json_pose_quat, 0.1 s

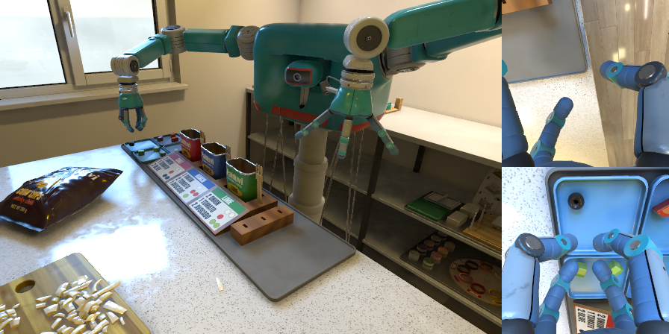R 440 -475 87, 0 1 -100, -54 84 1, 24, tips 0 -19 123, 19 0 123, 0 19 123, -19 0 123. L 391 299 209, 2 -4 -100, -92 -39 0, 40, tips 0 26 123, 95 0 110, 0 -26 123, -96 0 109. Base. Camera 976 567 449, -68 -60 -42, -67 74 2
{"right": {"position": [0.440, -0.475, 0.087], "rotation": [0.001, -0.281, 0.960, 0.003], "gripper": 0.024, "thumb": [0.000, -0.019, 0.123], "index": [0.019, 0.000, 0.123], "middle": [0.000, 0.019, 0.123], "ring": [-0.019, 0.000, 0.123]}, "left": {"position": [0.391, 0.299, 0.209], "rotation": [0.012, 0.833, -0.552, 0.017], "gripper": 0.040, "thumb": [0.000, 0.026, 0.123], "index": [0.095, 0.000, 0.110], "middle": [0.000, -0.026, 0.123], "ring": [-0.096, 0.000, 0.109]}, "base": [0.000, 0.000, 0.000]}

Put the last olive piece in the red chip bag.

{"right": {"position": [0.446, -0.495, 0.081], "rotation": [0.002, -0.281, 0.960, 0.001], "gripper": 0.025}, "left": {"position": [0.391, 0.300, 0.209], "thumb": [0.000, 0.027, 0.123], "index": [0.097, 0.000, 0.108], "middle": [0.000, -0.027, 0.123]}}
